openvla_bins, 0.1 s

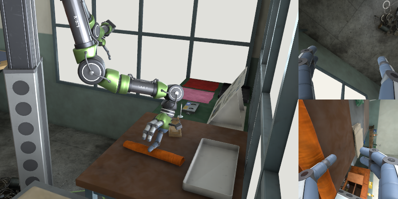R -1 167 1036, -50 64 -59, -17 -74 -65, 50, tips 0 -34 145, 12 33 147, -12 33 147. L -366 -310 1980, -5 93 35, -97 4 -24, 126, tips 0 75 145, 12 -74 147, -12 -74 147. Base. Camera 593, 5 -93 -35

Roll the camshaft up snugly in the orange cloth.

133 127 121 128 128 128 123 128 128 128 128 128 128 128 128 128 128 128 128 128 128 128 255 128 128 128 128 128 128 128 128 128 128 128 128
